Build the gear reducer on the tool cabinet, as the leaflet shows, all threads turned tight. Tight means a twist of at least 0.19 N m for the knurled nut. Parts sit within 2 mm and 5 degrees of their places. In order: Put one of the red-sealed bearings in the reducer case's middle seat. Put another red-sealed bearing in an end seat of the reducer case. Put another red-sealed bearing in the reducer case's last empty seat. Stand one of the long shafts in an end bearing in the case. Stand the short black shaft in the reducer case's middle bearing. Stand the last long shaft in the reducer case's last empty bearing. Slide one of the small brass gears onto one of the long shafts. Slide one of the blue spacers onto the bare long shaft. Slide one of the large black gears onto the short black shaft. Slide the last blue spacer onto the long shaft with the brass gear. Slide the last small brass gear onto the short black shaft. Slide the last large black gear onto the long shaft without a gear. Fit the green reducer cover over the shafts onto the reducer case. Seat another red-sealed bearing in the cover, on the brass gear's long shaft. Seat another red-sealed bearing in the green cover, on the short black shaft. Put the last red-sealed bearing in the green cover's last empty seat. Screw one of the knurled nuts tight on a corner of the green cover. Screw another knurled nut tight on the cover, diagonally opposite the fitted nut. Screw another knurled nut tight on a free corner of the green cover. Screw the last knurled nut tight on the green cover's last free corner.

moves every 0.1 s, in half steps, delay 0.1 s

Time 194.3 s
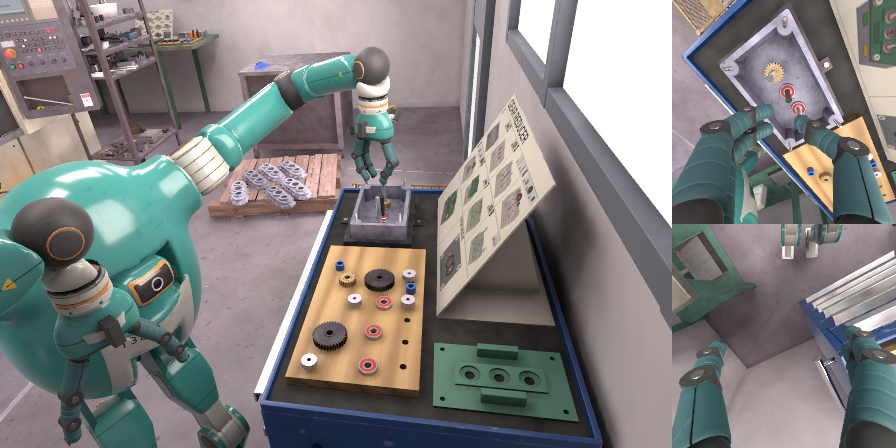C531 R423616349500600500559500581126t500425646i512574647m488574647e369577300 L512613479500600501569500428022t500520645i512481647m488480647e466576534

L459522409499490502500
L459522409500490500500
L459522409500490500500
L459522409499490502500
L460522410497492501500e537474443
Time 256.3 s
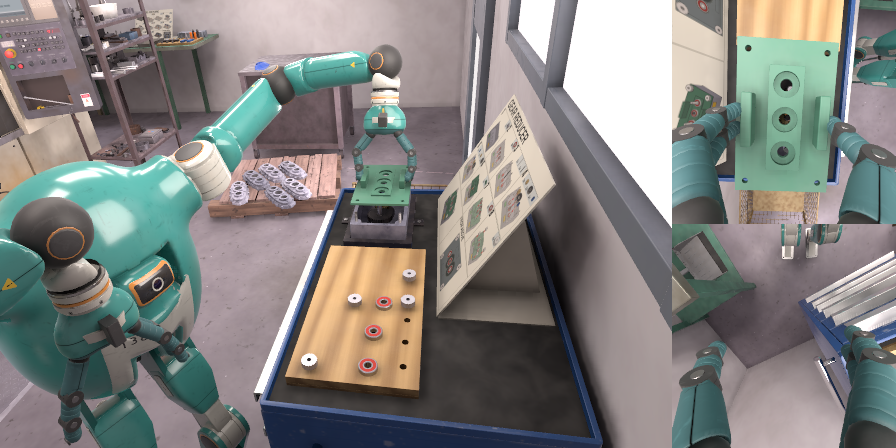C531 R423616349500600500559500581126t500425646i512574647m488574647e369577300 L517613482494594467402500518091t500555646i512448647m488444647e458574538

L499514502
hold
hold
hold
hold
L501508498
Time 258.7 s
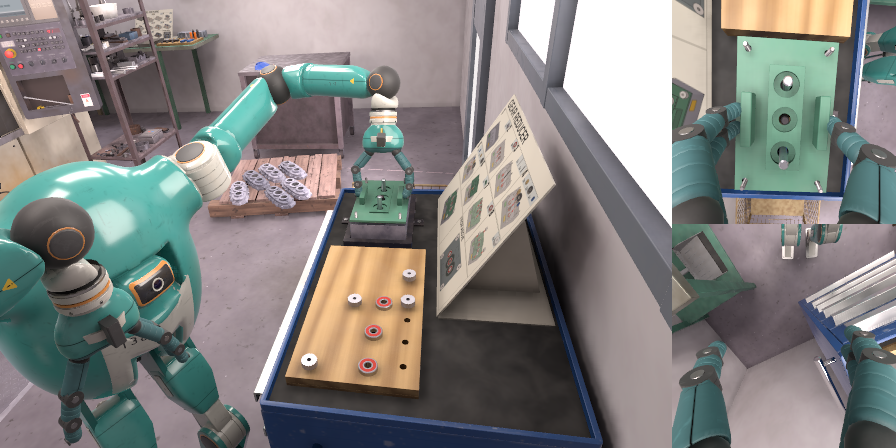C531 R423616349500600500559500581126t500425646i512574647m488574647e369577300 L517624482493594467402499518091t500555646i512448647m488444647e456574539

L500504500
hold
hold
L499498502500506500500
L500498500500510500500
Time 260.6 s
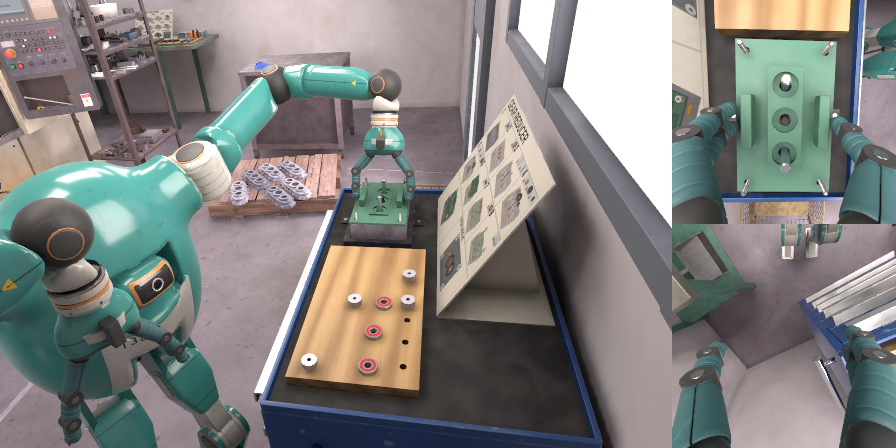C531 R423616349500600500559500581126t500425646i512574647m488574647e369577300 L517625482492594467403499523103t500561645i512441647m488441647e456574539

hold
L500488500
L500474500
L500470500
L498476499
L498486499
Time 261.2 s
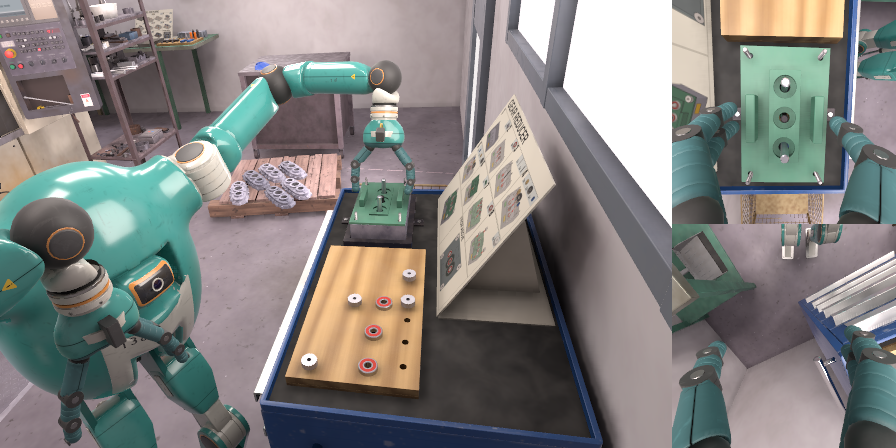C531 R423616349500600500559500581126t500425646i512574647m488574647e369577300 L517620482492594467403499523102t500561645i512441647m488441647e456573539

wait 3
Li500499500m500499500
Lt500504501i500495501m500496501
Lt500510501i500490501m500490501
Lt500513500i500488500m500488500
Lt500510499i500490499m500490499
hold
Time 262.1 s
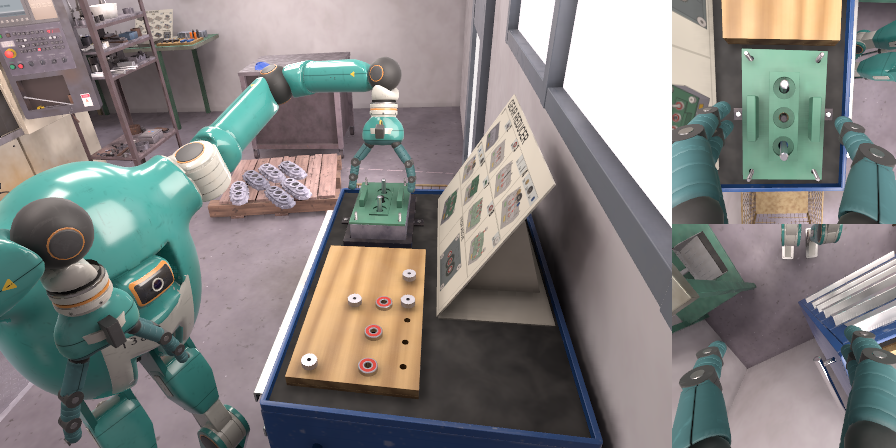C531 R423616349500600500559500581126t500425646i512574647m488574647e369577300 L517619482492594467403499523121t500570646i512432647m488431647e456573539

hold
Lt500501500
hold
L500490496500498500500e504506500
L500474488501496498500e508506498
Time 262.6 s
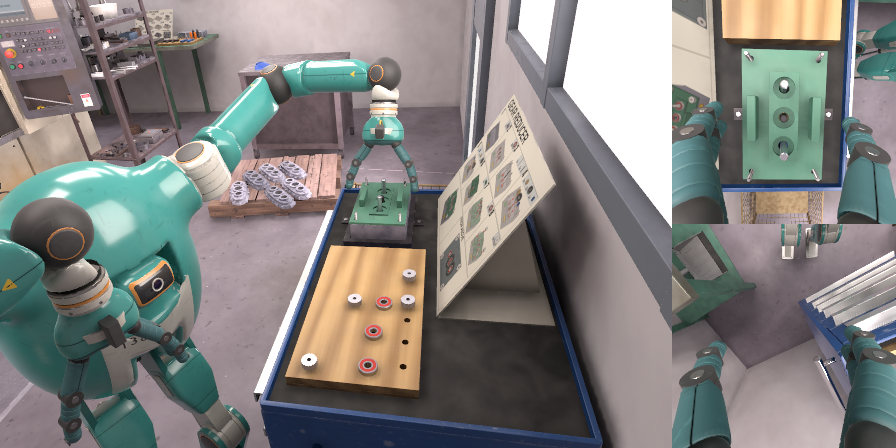C531 R423616349500600500559500581126t500425646i512574647m488574647e369577300 L517619482492594467403499523126t500575645i512426646m488426646e456573539

L499472476503490499500t500491500i500509500m500509500
L494484461506482499500t500487500i500513500m500512500
L494498451507478500500t500488500i500512500m500512500
L495506449507478500500t500491500i500511500m500511500
L497510450506478499500t500493500i500512500m500511500
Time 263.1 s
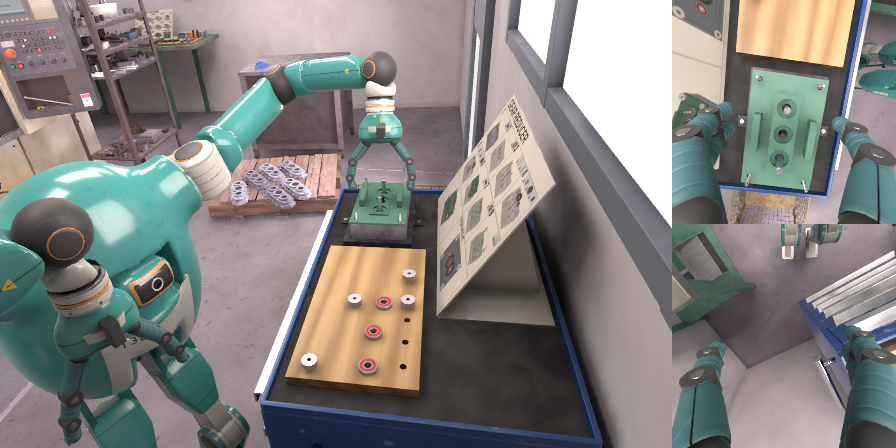C531 R423616349500600500559500581126t500425646i512574647m488574647e369577300 L516615473497595470400499509106t500563646i512439647m488439647e460573537

L495512449506478499500t500494500i500512500m500511500
L495512449507478500500t500494500i500511500m500511500
L495512449506478502500t500494499i500512495m500512496
L498512448504476500500t500493499i500512491m500512492
L497512450506476502500t500492500i500513486m500513487
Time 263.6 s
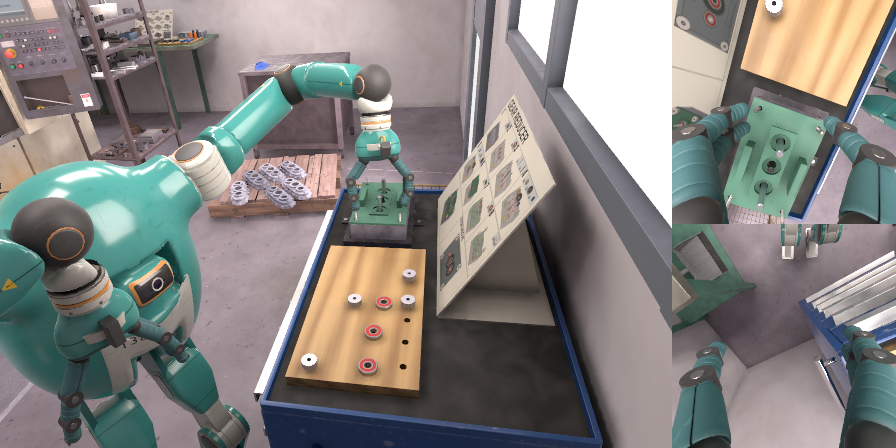C531 R423616349500600500559500581126t500425646i512574647m488574647e369577300 L515618459503597476401500488079t500553646i512457645m488456645e466573532

L495512449506478502500t500491497i500511488m500512487
L495510449506478502500t500491494i500511492m500511491
L497512450506478502500t500491491i500503497m500508496
L497512450506478502500t500488487i500503499m500503499
L498512448506478502500t500489490i500503500m500503500
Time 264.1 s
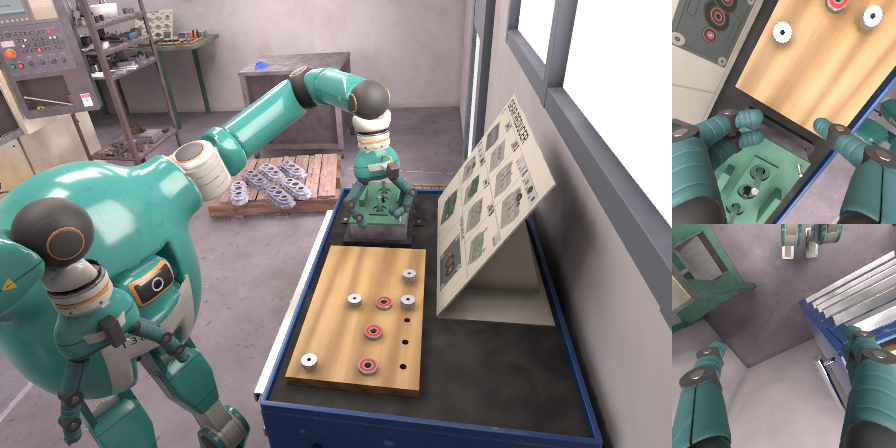C531 R423616349500600500559500581126t500425646i512574647m488574647e369577300 L513621445505598483406500467049t500539638i512472631m488473631e476573523

L498510448506478502500t500491493
L496510447505476503500t500494498
L495512449505476503500t500501503i500504498m500504498
L497512450505478503500t500506502i500501500m500500499e531500449
L497512450505478503500t500497499e528496446
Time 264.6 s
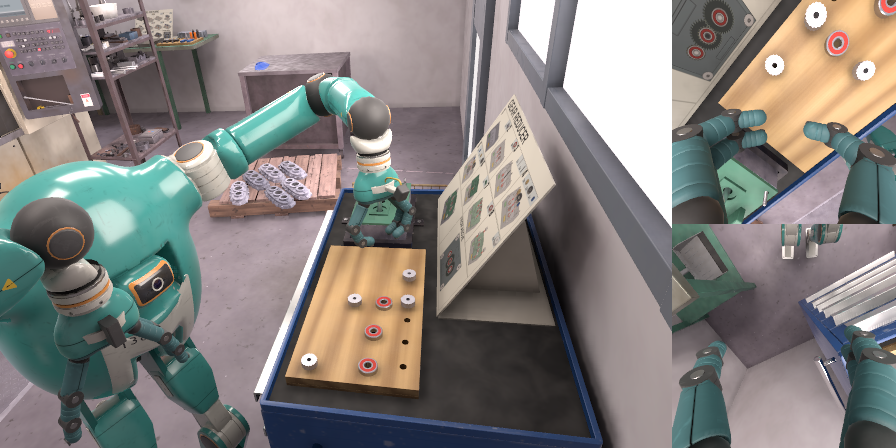C531 R423616349500600500559500581126t500425646i512574647m488574647e369577300 L512625431506599490415500448036t500529631i512476630m488476630e487574510

L496510447505478503500t500496498m500498501
L498512448505478503500i500499500
L498510448505478503500t500498499
L497512450504478505500
L497512450504478505500
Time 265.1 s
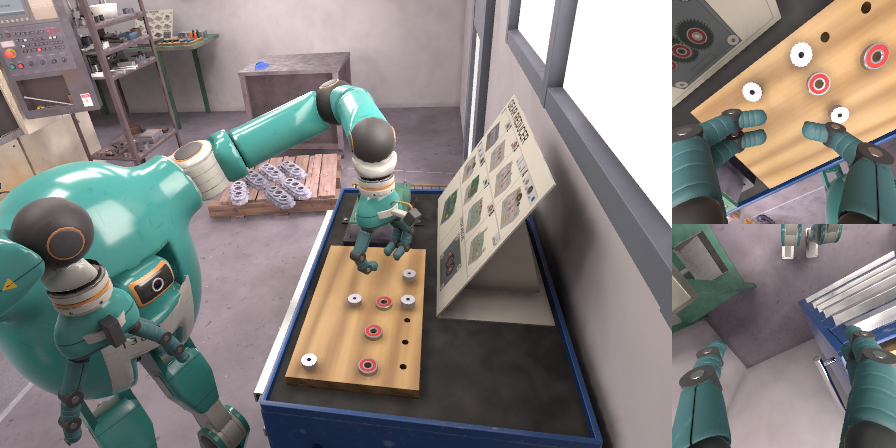C531 R423616349500600500559500581126t500425646i512574647m488574647e369577300 L511628417504600496428500431034t500527630i512475631m488475631e494574495

L498512448504478505500
L497510453504480505500
L497508460502482504500
L497506475502488501500
hold
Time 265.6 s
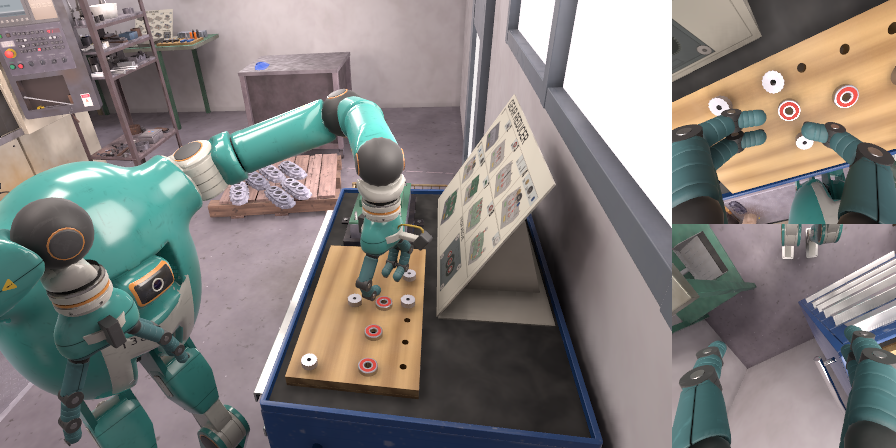C531 R423616349500600500559500581126t500425646i512574647m488574647e369577300 L510630405500600500442500419034t500526629i512475631m488475631e498576480

L501500498
hold
hold
hold
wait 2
L498520499
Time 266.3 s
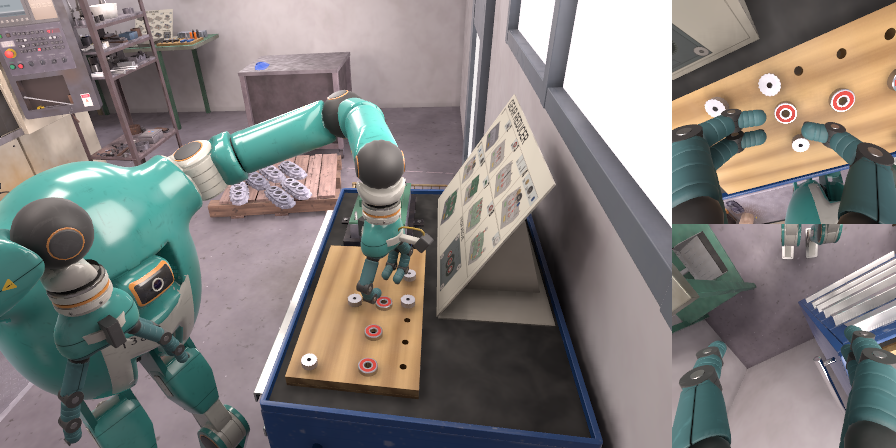C531 R423616349500600500559500581126t500425646i512574647m488574647e369577300 L510631405500600500442500418034t500526629i512475631m488475631e498576479

L497538498
L497542498
L499532497
L500518500
hold
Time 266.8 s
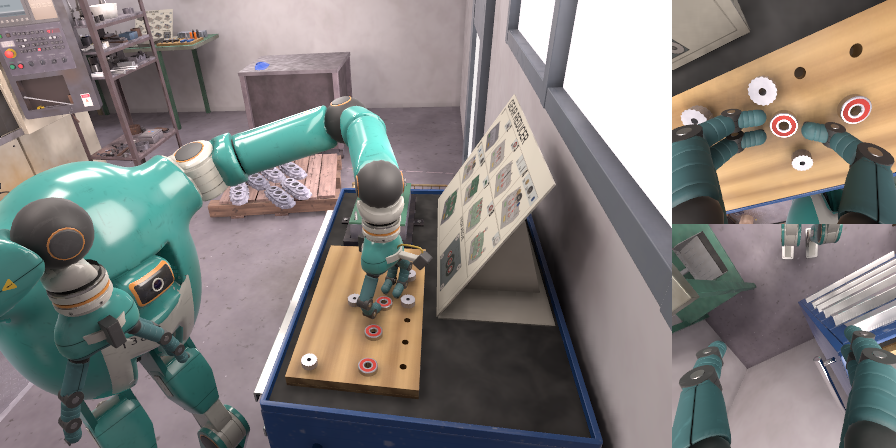C531 R423616349500600500559500581126t500425646i512574647m488574647e369577300 L510639404500600500442500418034t500526629i512475631m488475631e499579479

hold
Lt500496500i500504500m500504500
Lt500495500i500505500m500505500
Li500505500m500505500
Lt500497500i500505500m500505500
Lt500498500i500505500m500505500
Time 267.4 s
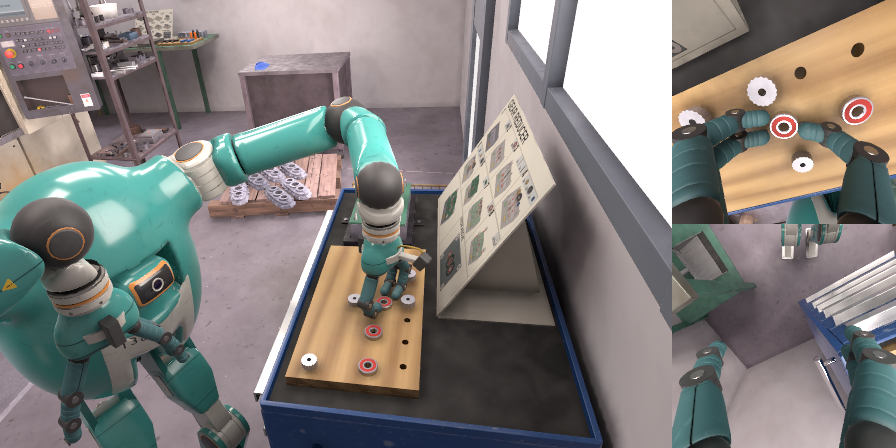C531 R423616349500600500559500581126t500425646i512574647m488574647e369577300 L510639404500600500442500418026t500522630i512479631m488479631e499579479

Lt500498500i500505500m500505500
Lt500502500i500501500m500505500
Lt500499499i500501499m500501499
Lt500495497i500504498m500504498
Lt500493496i500505497m500504497
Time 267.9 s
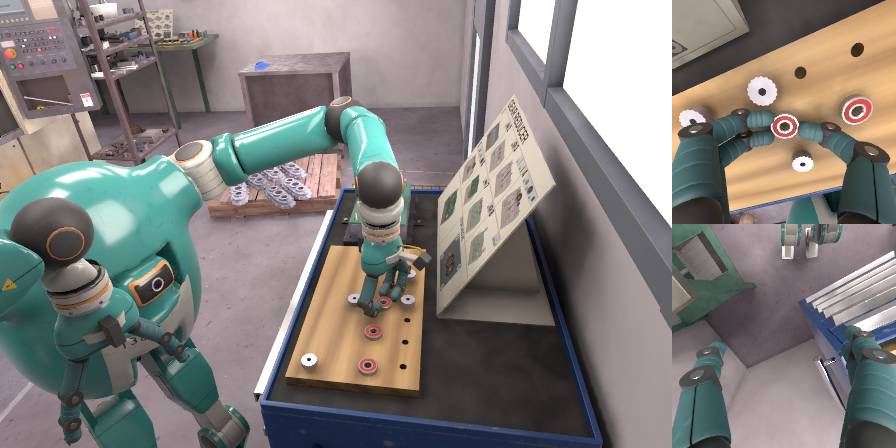C531 R423616349500600500559500581126t500425646i512574647m488574647e369577300 L510639404500600500442500418022t500522630i512483631m488483631e499579479

Lt500495498i500504498m500503498
Lt500494497m500504497
Li500505497
Lt500492497i500507497m500506497
hold
L500498500m500507497
L501480503i500508497e497488501
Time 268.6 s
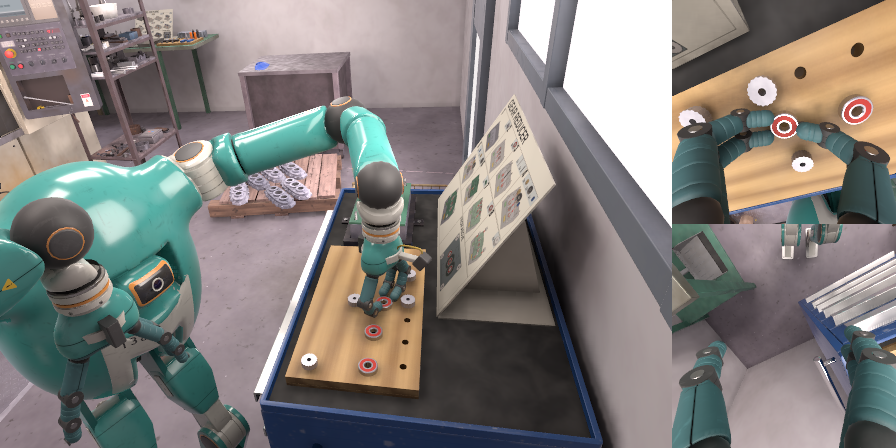C531 R423616349500600500559500581126t500425646i512574647m488574647e369577300 L510639404500600500442500418021t500521629i512482630m488483631e499579479

L501460510t500492496e493478510
L502446534t500491496e489476531
L503442562e484476558
L504450581m500507497
L506464594
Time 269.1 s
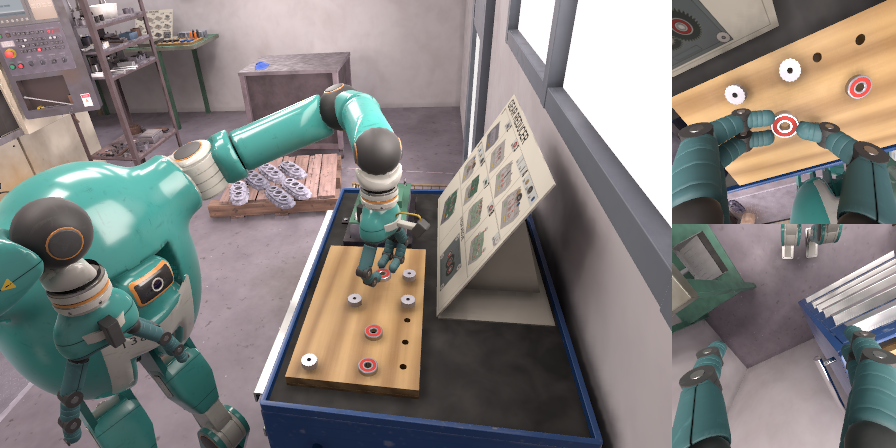C531 R423616349501600500559500581126t500425646i512574647m488574647e369577300 L510627414500600500442500418021t500521630i512483631m488483631e496574485

L505474599
L504482600t500490494i500508496m500508496
L503486602
L505488603
L506488601
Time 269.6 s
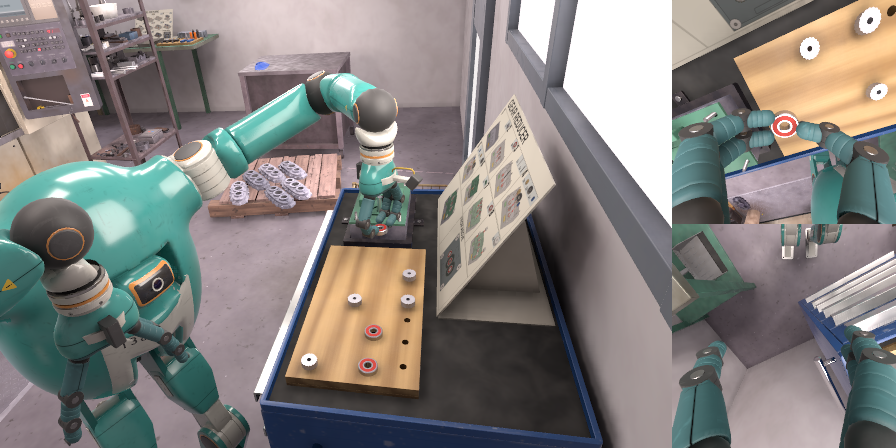C531 R423616349500600500559500581126t500425646i512574647m488574647e369577300 L512621441500600500442500418021t500521630i512483631m488483631e487573509

L506488601
L506490601
L506490601
L506488601
L504488600
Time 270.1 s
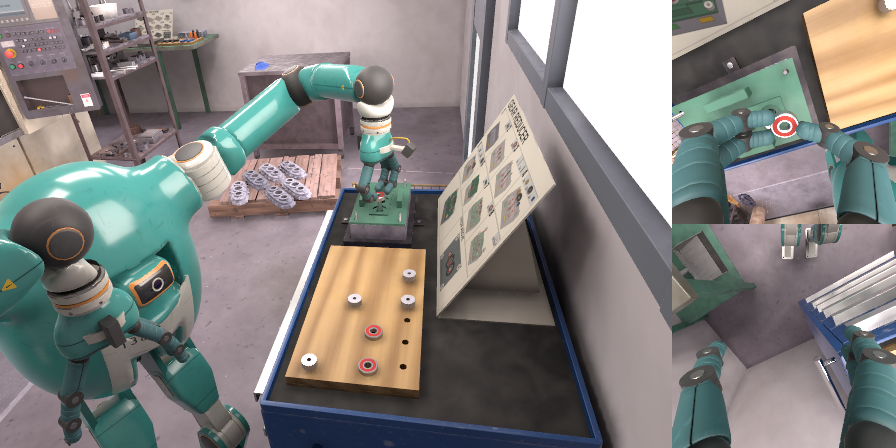C531 R423616349500600500559500581126t500425646i512574647m488574647e369577300 L514618469500600500442500418021t500521630i512483631m488483631e472573528

L504488598e449508538
L503490590e456510531
L505492570e467506522
L503496547e480502513
L502498523
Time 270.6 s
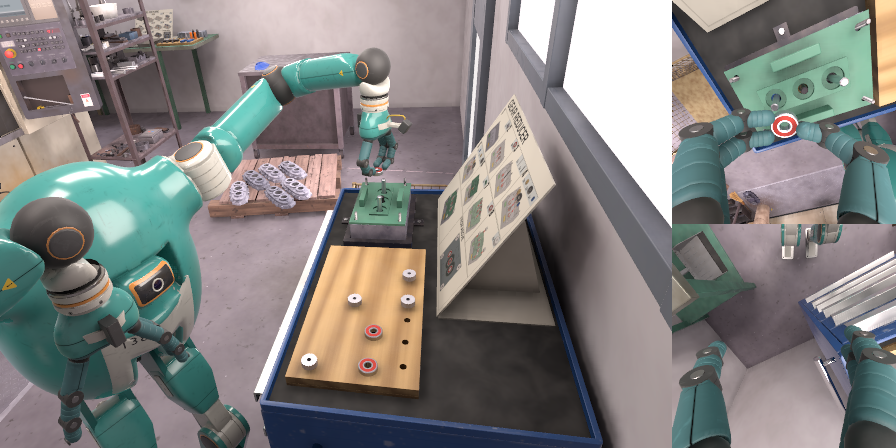C531 R423616349501600500559500581126t500425646i512574647m488574647e369577300 L515615492500600500443500418021t500521630i512483631m488483631e458574538

hold
hold
hold
hold
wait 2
L512508493501498503500
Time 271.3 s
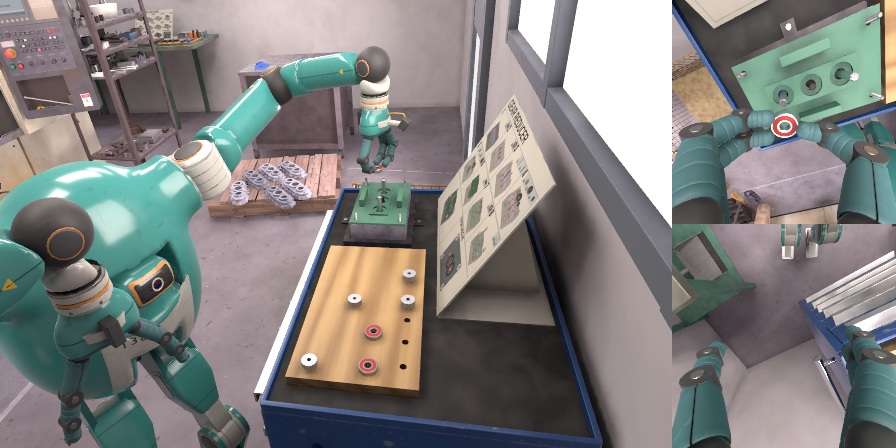C531 R423616349500600500559500581126t500425646i512574647m488574647e369577300 L515615494500600500442500418021t500521630i512483631m488483631e457574539

L521516490501498506500
L520522491501500506500
L510522495
L504520498
L500516500
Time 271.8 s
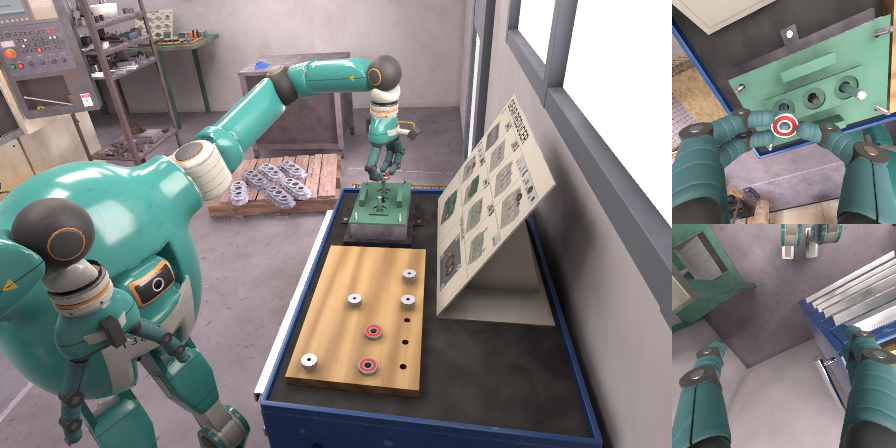C531 R423616349500600500559500581126t500425646i512574647m488574647e369577300 L519620492497600501443499418021t500521630i512483631m488483631e461574536

hold
hold
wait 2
L500502500t500492496i500506497m500506498
L500500500t500497499i500502499m500502499
L498494499499500497500t500501500i500499500m500499500
